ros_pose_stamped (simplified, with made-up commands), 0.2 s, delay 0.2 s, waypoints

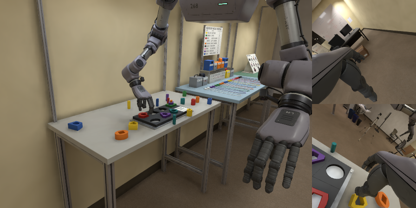R 114 -303 953, 0 0 -100, 10 100 0, 59, tips 15 10 124, 24 84 125, 5 84 126, -11 40 66, -27 37 59. L 493 357 1074, 12 3 -99, -98 18 -11, 96, tips 15 12 123, 26 -105 124, 5 -106 125, -16 -106 122, -40 -102 103. Base. Camera 940 412 1340, -75 -58 -31, -62 79 2
right_pose: {position: {x: 0.1143, y: -0.3032, z: 0.9525}, orientation: {x: 0.049, y: 0.999, z: -0.001, w: 0.001}}
right_gripper: {position: 0.0589}
right_thumb: {thumb_x: 0.0148, thumb_y: 0.0097, thumb_z: 0.1240}
right_index: {index_x: 0.0238, index_y: 0.0835, index_z: 0.1254}
right_middle: {middle_x: 0.0050, middle_y: 0.0838, middle_z: 0.1255}
right_ring: {ring_x: -0.0113, ring_y: 0.0399, ring_z: 0.0656}
right_little: {little_x: -0.0270, little_y: 0.0372, little_z: 0.0592}
left_pose: {position: {x: 0.4927, y: 0.3574, z: 1.0741}, orientation: {x: -0.638, y: 0.768, z: -0.027, w: 0.056}}
left_gripper: {position: 0.0960}
left_thumb: {thumb_x: 0.0150, thumb_y: 0.0120, thumb_z: 0.1231}
left_index: {index_x: 0.0259, index_y: -0.1054, index_z: 0.1244}
left_middle: {middle_x: 0.0050, middle_y: -0.1062, middle_z: 0.1253}
left_ring: {ring_x: -0.0161, ring_y: -0.1064, ring_z: 0.1217}
left_little: {little_x: -0.0397, little_y: -0.1020, little_z: 0.1032}
base: {forward: 0.0000, left: 0.0000, turn_left: 0.000}

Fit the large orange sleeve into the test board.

right_pose: {position: {x: 0.1457, y: -0.3045, z: 0.9524}, orientation: {x: 0.054, y: 0.999, z: -0.001, w: -0.001}}
right_gripper: {position: 0.0635}
right_thumb: {thumb_x: 0.0148, thumb_y: 0.0077, thumb_z: 0.1240}
right_index: {index_x: 0.0238, index_y: 0.0865, index_z: 0.1254}
right_middle: {middle_x: 0.0050, middle_y: 0.0868, middle_z: 0.1255}
right_ring: {ring_x: -0.0114, ring_y: 0.0404, ring_z: 0.0658}
right_little: {little_x: -0.0272, little_y: 0.0371, little_z: 0.0593}
left_pose: {position: {x: 0.4927, y: 0.3572, z: 1.0739}, orientation: {x: -0.638, y: 0.768, z: -0.026, w: 0.057}}
base: {forward: 0.0000, left: -0.0001, turn_left: 0.000}
